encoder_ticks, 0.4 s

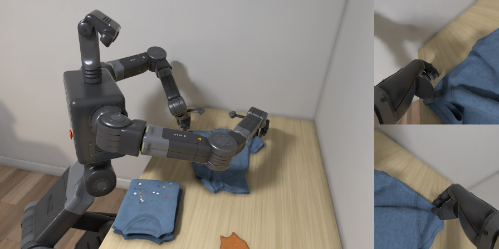R joints 81 28 -81 63 87 -39 -13, 680 -102 44, 13 12 -98, 73 66 18, 0, tips 16 39 125, 22 51 126, 6 49 126, -13 47 121, -28 49 109. L joints 99 17 -114 113 66 -102 153, 423 103 21, 2 3 -100, -57 -82 -3, 38, tips 15 -21 125, 21 -73 125, 4 -73 126, -13 -74 122, -28 -76 109. Torso joints 239. Base. Camera -55 -959 791, 35 77 -54, 91 -42 -1
2965,2365,1127,2761,3039,1600,1902,0,16,39,125,22,51,126,6,49,126,-13,47,121,-28,49,109,3174,2241,755,3331,2801,883,3785,38,15,-21,125,21,-73,125,4,-73,126,-13,-74,122,-28,-76,109,239,0,0,2048

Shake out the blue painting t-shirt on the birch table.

2965,2365,1127,2760,3040,1600,1901,0,21,78,103,19,29,116,5,37,119,-13,47,121,-27,49,109,3168,2240,750,3328,2794,886,3788,38,15,-20,125,21,-74,126,4,-73,126,-13,-74,122,-28,-76,109,239,0,0,2048
